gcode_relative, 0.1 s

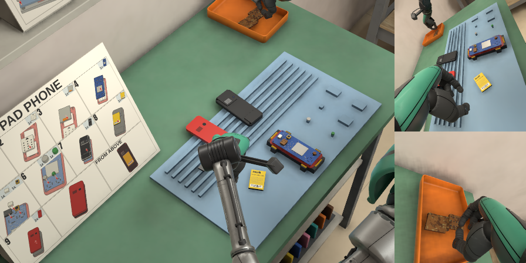R 709 -322 35, 11 -5 -99, 89 -45 12, 0, tips 18 35 106, 19 55 108, 6 44 66, -10 41 59, -21 41 54. L 407 193 89, 0 -1 -100, -42 91 -1, 13, tips 15 -27 124, 15 -67 125, 6 -44 75, -10 -40 66, -21 -39 60. Base. Camera -29 835 1180, 41 -48 -78, -77 -64 -1

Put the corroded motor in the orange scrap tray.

T1 G91 G1 X-0.1 Y0.5 Z-6.6
